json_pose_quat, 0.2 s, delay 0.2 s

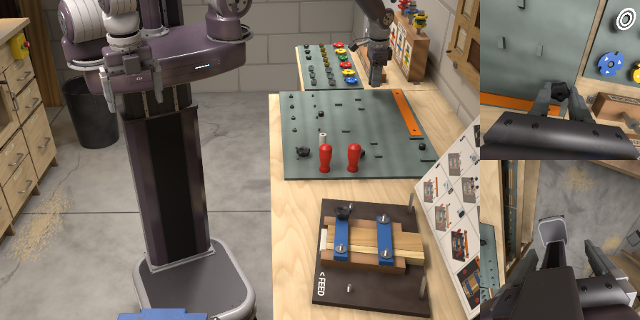R 320 -138 1162, 0 0 -100, 0 -100 0, 94. L 33 719 915, 0 1 -100, -91 41 0, 35. Base. Camera 1322 -286 1630, -78 30 -54, 39 92 -4
{"right": {"position": [0.320, -0.138, 1.162], "rotation": [0.001, 1.000, 0.000, 0.000], "gripper": 0.094}, "left": {"position": [0.033, 0.719, 0.915], "rotation": [0.002, -0.543, 0.840, 0.003], "gripper": 0.035}, "base": [0.000, 0.000, 0.000]}

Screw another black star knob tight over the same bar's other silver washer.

{"left": {"position": [0.075, 0.671, 0.952], "rotation": [0.003, -0.636, 0.771, 0.001], "gripper": 0.025}}
